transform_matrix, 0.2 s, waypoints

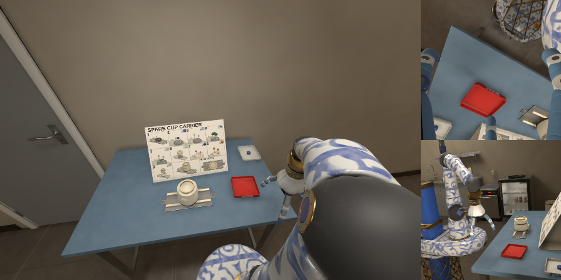R 301 -174 158, 0 0 -100, 0 100 0, 142, tips 0 -82 147, 71 41 147, -71 41 147. Base. Camera 27 139 678, 79 -11 -60, -14 -99 0
matrix: -1.000 0.000 -0.001 0.301 0.000 1.000 0.000 -0.174 0.001 0.000 -1.000 0.158; gripper: 0.142; thumb: 0.000 -0.082 0.147; index: 0.071 0.041 0.147; middle: -0.071 0.041 0.147
base: 0.000 0.000 0.000

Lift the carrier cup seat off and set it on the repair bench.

matrix: -1.000 0.000 0.000 0.301 0.000 1.000 0.000 -0.174 0.000 0.000 -1.000 0.158
base: 0.033 -0.003 -0.031
